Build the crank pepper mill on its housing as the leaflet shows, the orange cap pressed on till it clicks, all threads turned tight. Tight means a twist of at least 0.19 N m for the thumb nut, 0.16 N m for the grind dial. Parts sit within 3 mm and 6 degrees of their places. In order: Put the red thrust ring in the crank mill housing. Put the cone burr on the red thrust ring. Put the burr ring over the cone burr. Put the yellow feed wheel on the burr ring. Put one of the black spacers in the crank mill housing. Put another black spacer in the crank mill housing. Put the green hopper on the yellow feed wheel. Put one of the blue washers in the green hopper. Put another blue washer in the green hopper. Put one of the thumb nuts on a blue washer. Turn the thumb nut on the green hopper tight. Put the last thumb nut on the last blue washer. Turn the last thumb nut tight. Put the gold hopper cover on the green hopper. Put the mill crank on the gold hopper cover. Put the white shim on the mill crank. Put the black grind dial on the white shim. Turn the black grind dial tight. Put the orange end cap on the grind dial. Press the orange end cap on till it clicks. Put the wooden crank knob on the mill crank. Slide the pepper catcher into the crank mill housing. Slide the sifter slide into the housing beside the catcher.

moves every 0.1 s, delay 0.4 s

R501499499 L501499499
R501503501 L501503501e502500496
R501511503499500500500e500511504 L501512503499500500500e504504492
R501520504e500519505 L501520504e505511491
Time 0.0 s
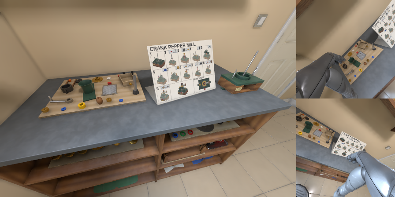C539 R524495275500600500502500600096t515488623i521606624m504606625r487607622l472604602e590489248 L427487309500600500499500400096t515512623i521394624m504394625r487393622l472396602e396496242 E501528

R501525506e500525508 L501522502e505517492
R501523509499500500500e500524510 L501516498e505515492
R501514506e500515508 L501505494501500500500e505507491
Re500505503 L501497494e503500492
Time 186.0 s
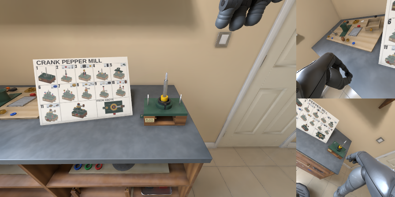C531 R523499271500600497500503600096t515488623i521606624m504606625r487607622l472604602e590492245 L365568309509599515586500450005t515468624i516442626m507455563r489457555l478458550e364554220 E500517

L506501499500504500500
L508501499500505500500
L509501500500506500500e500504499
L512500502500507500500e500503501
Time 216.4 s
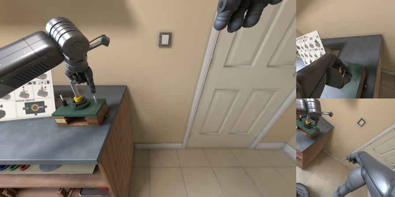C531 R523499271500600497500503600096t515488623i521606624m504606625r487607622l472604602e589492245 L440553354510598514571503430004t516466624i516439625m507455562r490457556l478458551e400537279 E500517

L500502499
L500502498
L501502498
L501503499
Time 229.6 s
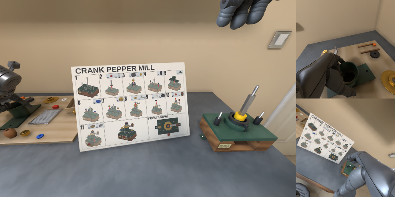C532 R523498270500600497500503600096t515488623i521606624m504606625r487607622l472604602e590492244 L347578351490591540597500525058t515503624i515403626m506457574r490459566l479461559e379543259 E500517

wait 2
R505495508 Lt500495500i500503500
R510491518e501500502 L501497499
R520492532e507505506 L502492499i500503500
R529497539e514510509 L504484498500501500500t500496500i500503500
R540501540501500500500 L513474496500504500500t500496500
R547502535 L523465495500507500500t500496500i500503500
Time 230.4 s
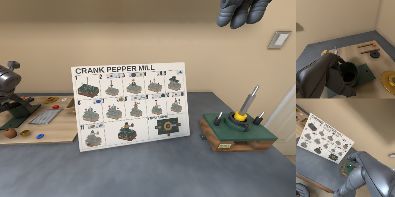C532 R524498271500600497500503600096t515488623i521606624m504606625r487607622l472604602e590492245 L347578351490591540597500525057t515502625i515404626m506457574r490459566l479461559e380543259 E500517

R552503529 L534459493500511500500t500496500i500498500
R554504525 L540457491500514500500t500496500
R555507523501500500500 L543458490500515500500t500496500
R554510519e529523495 L544458490500515500500t500496500i500498500
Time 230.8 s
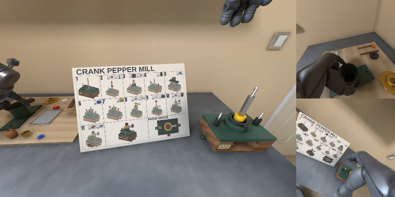C531 R534497286500600497500503600096t515488623i521606624m504606625r487607622l472604602e595496248 L348574351491591540597499523049t515496625i515407626m506457574r490459566l479461559e380542259 E500517

R554518512502500500500e532526490 L544458491500515500500t500497500e503483494
R552525502 L544457491500515500500t500497500i500499500
R545532491 L544458490500515500500t500497500i500499500
R538535484 L544457491500516500500t500497500i500499500
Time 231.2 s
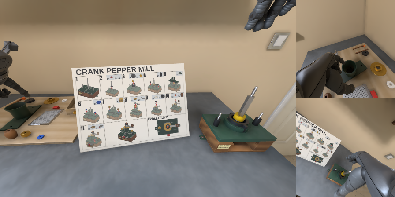C531 R557500298500600498500502600096t515488623i521606624m504606625r487607622l472604602e608507249 L365556348499591541600500503045t515491625i515405626m506457574r490459566l479461559e378536254 E500517

R527533484 L543458491500515500500i500499500
R517526488 L543458491500515500500t500498500i500499500e513479503
R507514494 L543459491500515499500t500498500e515477503
R502504497 L543459491500515499500i500499500
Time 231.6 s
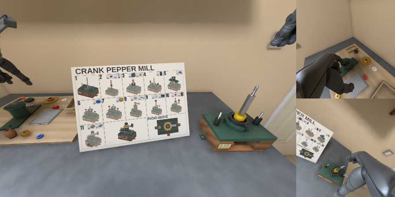C531 R574508299499600500500500600096t515488623i521606624m504606625r487607622l472604602e619516244 L380541345506591540599500485043t515488625i515404626m506457574r490459566l479461559e380530253 E500517

L543459491500515500500t500498500
L544460492500516500500i500499500
L547464491500517500500
L550472490500518500500t500499500e518483504
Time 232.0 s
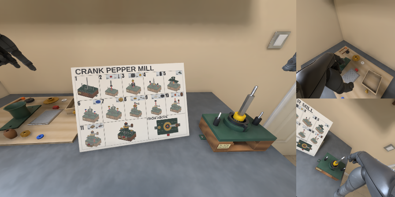C531 R582519295500600500500500600096t515488623i521606624m504606625r487607622l472604602e627527239 L397525342514591538594500465041t515486625i515402626m506457574r490459566l479461559e384523254 E500517

L554482489500519500500t500499500i501499500e515487503
L556491489500520499500e512492505
L557501489500520499500t500503500i500499500e508498508
L557508489500520500500t500498499i500506501r500500499e506502509
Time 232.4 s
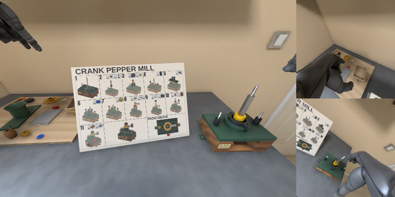C531 R582519295500600500500500600096t515488623i521606624m504606625r487607622l472604602e627527239 L418509338523591533582500443040t515484625i515401626m506457574r490459566l479461559e393513257 E500517

L557511489500520500500t500501500i499500500r500501500e507502510
L557513489500520499500t500498500i500502500e509502511
L556512489500520499500t500499500i500502499e511502512
L556513489500520500500i500503499e513502514
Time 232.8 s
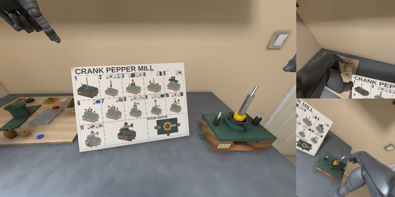C531 R582519295500600500500500600096t515488623i521606624m504606625r487607622l472604602e627527239 L438506334530591527567500425041t515484625i515400626m506457574r490459566l479461559e397511258 E500517

L557512489500520500500i500503499e516501515
L557512489500520499500t500499500i500504500e518501516
L556513489500520499500i500506500
L552511490500519499500t500499500i500506500
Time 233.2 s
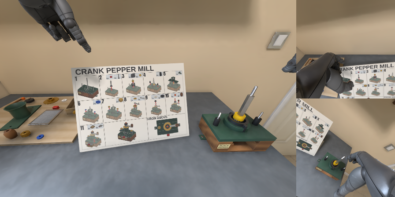C531 R582519295500600500500500600096t515488623i521606624m504606625r487607622l472604602e627526239 L464511329537591516541500409037t515483624i515405626m506457574r490460566l479461559e402512264 E500517

L544509491500516500500i500505500
L533507493500512500500t500499500i500506500
L517503496t500499500i500506500
L505500498500502499500t500498500i500505500
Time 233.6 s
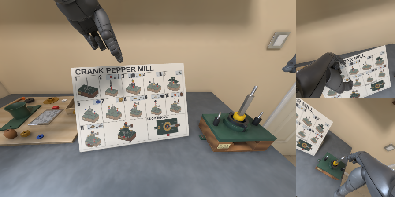C531 R582519295500600500500500600096t515488623i521606624m504606625r487607622l472604602e627527239 L487517325540591506515500401034t515482624i515410625m506457574r490460566l479461559e409513270 E500517

Lt500498500i500505500
Lt500497500i500505500
Li500505500
Lt500497500i500505500
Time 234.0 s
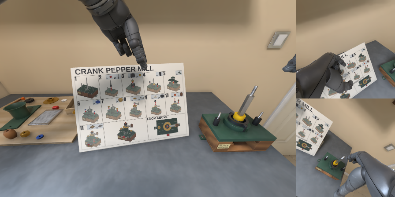C531 R582519295500600500500500600096t515488623i521606624m504606625r487607622l472604602e626527239 L498520323540592500501500400030t515481624i515416625m506457574r490460566l479461559e413514273 E500517

Lt500497500i500505500
R499498498 L497500499t500497500i500505500
Lt500497500i500505500
L497500499t500497500i500504500
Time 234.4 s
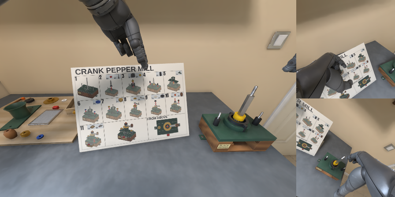C531 R582519295500600500500500600096t515488623i521606624m504606625r487607622l472604602e627527239 L498519323541591500501500400024t515478624i515422625m506457574r490460566l479461559e413514273 E500517

Lt500496500i500505500
Li500505500
Lt500496500i500505500
Lt500496500i500505500
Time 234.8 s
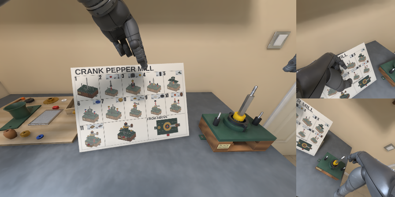C531 R582519295500600500500500600096t515488623i521606624m504606625r487607622l472604602e627526239 L498520323541591500501500400017t515475624i515429625m506457574r490460566l479461559e413514273 E500517

Li500505500
Lt499496500i500505500
Lt499496500i500505500
Lt499496500i500505500
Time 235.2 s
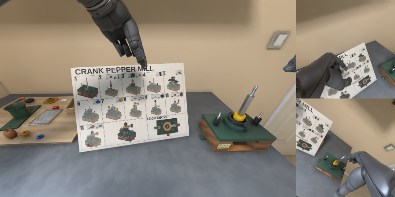C531 R582519295500600500500500600096t515488623i521606624m504606625r487607622l472604602e627526239 L498520323541591500501500400010t516471624i515434625m506457574r490460566l479461559e413514273 E500517

Lt500496500i501505500
Lt500496500i500505500
Lt500496500i500505500
Lt500495500i501505500
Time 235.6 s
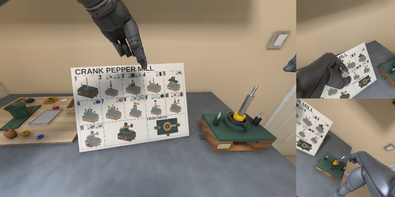C531 R582519295500600500500500600096t515488623i521606624m504606625r487607622l472604602e627526239 L498520323541591500501500400004t515467624i516439626m506457574r490460566l479461559e413514273 E500517

Lt500495500i501504499 B500496500
Lt501497499i501505499 B500488500
Lt501489496i502513496m500500498r500499498l500500499 B500477501
Lt501495498i501507498m500500497r500500497l501500497 B500467501
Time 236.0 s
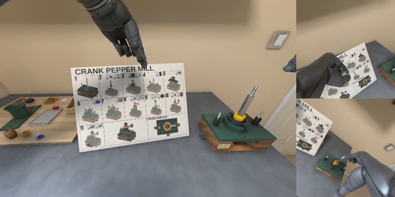C531 R582519295500600500500500600096t515488623i521606624m504606625r487607622l472604602e627526239 L498520323541591500501500400000t515461624i516446626m506457574r490460566l479461559e413514273 E500517

Lt500496499m500500497r500500497 B500458501
Lm500500497r500500497l500500497 B500450501
Li501505498m500500497r500500497l500499498 B500444502
Lr500499498 B500439503
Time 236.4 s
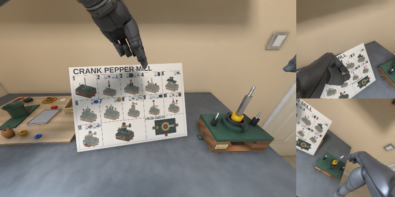C531 R582519295500600500500500600096t515488623i521606624m504606625r487607622l472604602e630527239 L498520323541591500501500400000t515459624i517449626m506457573r490460565l479461559e416514273 E500517

Ll500499499 B499436502
Li500504499 B499434502
Lt500496498r499499499 B500434502
B500433503
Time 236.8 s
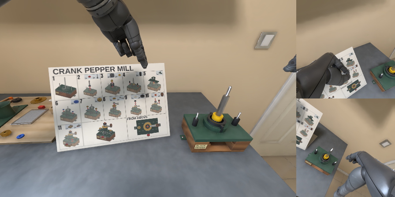C531 R582519295500600500500500600096t515488623i521606624m504606625r487607622l472604602e627527239 L498520323541591500501500400000t515460625i517449625m506457570r490460562l479461556e413514273 E500517

B500437502
B500441502
B500447501
Lt501496499 B500454501
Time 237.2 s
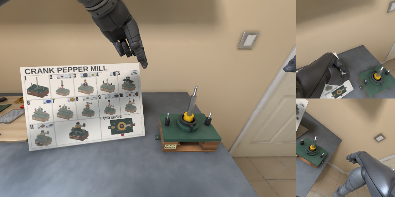C531 R582519295500600500500500600096t515488623i521606624m504606625r487607622l472604602e630527239 L498520323541591500501500400000t515460624i517448626m506457568r490459561l479460555e416514274 E500517

Li501503499 B500462501
B500471501
B500481501
Lt500496498i500501499 B500491500
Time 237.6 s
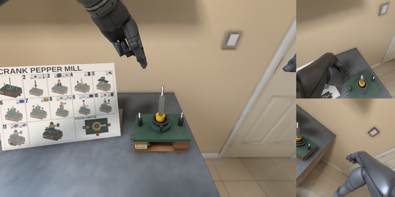C531 R581519295499600500500500600096t515488623i521606624m504606625r487607622l472604602e625526239 L497520323540591500501500400000t514460624i517449625m506457568r490459560l479460555e412514273 E500517

Lt500496499m500500501r500500501l500500501
R497498499 Li500500499r500500502
Lt500496499m500500502l501501502
Li500499500
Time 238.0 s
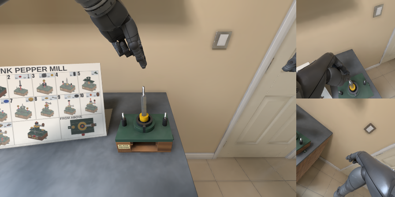C531 R581519295499600500500500600096t515488623i521606624m504606625r487607622l472604602e625526239 L497520323540591500501500400000t515461624i517450625m506457568r490459560l479460555e411514273 E500517

Lr500501501
Lm500500501l500500501
hold
Lt500496498
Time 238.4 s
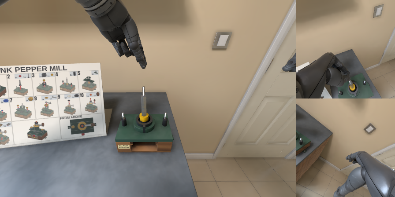C531 R582519295500600500500500600096t515488623i521606624m504606625r487607622l472604602e627526239 L498520323541591500501500400000t515462625i517451625m506457570r490459562l479460556e413514273 E500517

hold
hold
L498499499t501495498i501500499m500500499l500500499
L490499501t500498499i500497500m500499500
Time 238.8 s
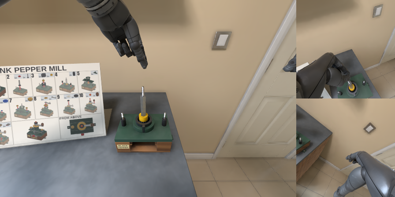C531 R582519295500600500500500600096t515488623i521606624m504606625r487607622l472604602e626526239 L498520323541591500501500400000t515462624i517451625m506457571r490460563l479461557e413514273 E500517

L480499503t500506500i499488502m500500501r500500501l501500501
L468499506t500515500i498480502m500500503r500500502l501500502
L462499507t500516500i498477501m500500503
L459499508t500511500i498485499r500500502l500500502
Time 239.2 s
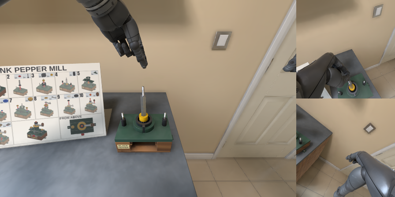C531 R582519295500600500500500600096t515488623i521606624m504606625r487607622l472604602e626526239 L497520323541591500501500400000t515462624i518451625m506456571r490460563l478461557e412514273 E500517

L461499508
L468499506e483507492
L476499504t500499501
L487499501
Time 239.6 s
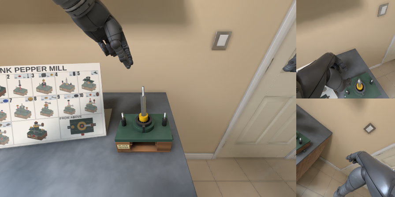C531 R582519295500600500500500600096t515488623i521606624m504606625r487607622l472604602e627526239 L483520326541591500501500400019t514477624i516430626m506456574r490460565l479461559e404519271 E500517

hold
hold
hold
Lt500499500
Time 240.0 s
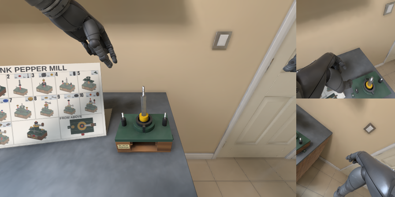C531 R582519295500600500500500600096t515488623i521606624m504606625r487607622l472604602e627526239 L474520328541591500501500400021t515478624i515428626m506456574r490460566l479461560e399521269 E500517

Lt500502500i500497500
Lt500507500i500492500
Lt500513500i500487500
Lt501517500i500484500
Lt501518500i500483500
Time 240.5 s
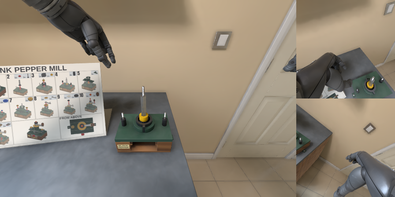C531 R582519295500600500500500600096t515488623i521606624m504606625r487607622l472604602e627526239 L474520328541591500501500400020t515477625i515428626m506456574r490460566l479461560e399521269 E500517

Lt500515499i500487499
hold
hold
Lt500502500
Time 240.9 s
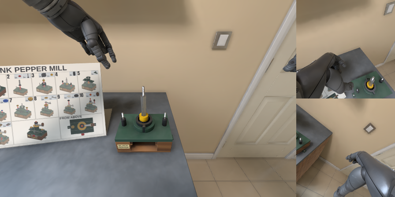C531 R582519295500600500500500600096t515488623i521606624m504606625r487607622l472604602e627526239 L474520328541591500501500400038t515488625i515415626m506456574r490460566l479461560e399521269 E500517

hold
Li500501500
hold
hold
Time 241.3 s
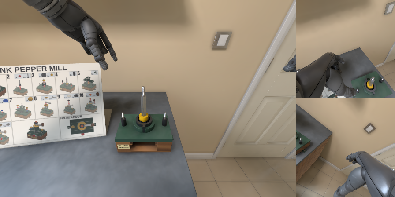C531 R582519295500600500500500600096t515488623i521606624m504606625r487607622l472604602e627526239 L474520328541591500501500400060t515504624i515402625m506456574r490460566l479461560e399521269 E500517

B500503500
B500510500
B500521500
L495499499 B500534500
B499545500
B499554500
B499561500
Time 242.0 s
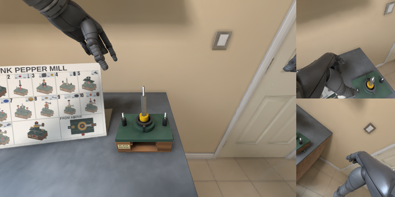C531 R582519295499600500500500600096t515488623i521606624m504606625r487607622l472604602e624526239 L473520328540592500501500400059t515504624i515403625m506456574r490460566l479461560e396521269 E500517

B500566501
B500569500
B499571500
B499570500
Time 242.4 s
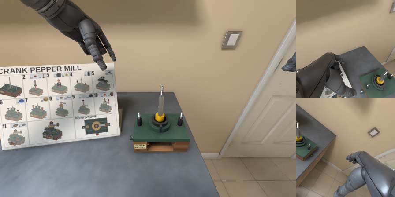C531 R581519295500600500500500600096t515488623i521606624m504606625r487607622l472604602e623526239 L473520328541591500501500400059t515504624i515403625m506456574r490460566l479461560e394521269 E500517

B499567501
B500561501
B500555500
B500546500
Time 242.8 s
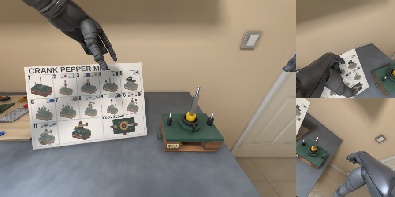C531 R582519295500600499500501600096t515488623i521606624m504606625r487607622l472604602e627526239 L473520328541591500501499400059t515504624i515403625m506456574r490460566l479461560e399521269 E500517

B499535500
B499524500
B500511500
hold
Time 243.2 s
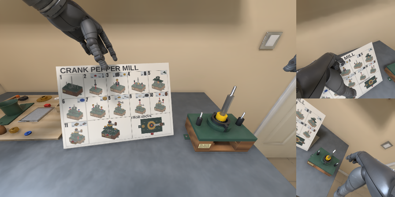C531 R582519295500600500500500600096t515488623i521606624m504606625r487607622l472604602e627526239 L474520328541591500501500400059t515504624i515403625m506456574r490460566l479461560e399521269 E500517

hold
hold
hold
hold
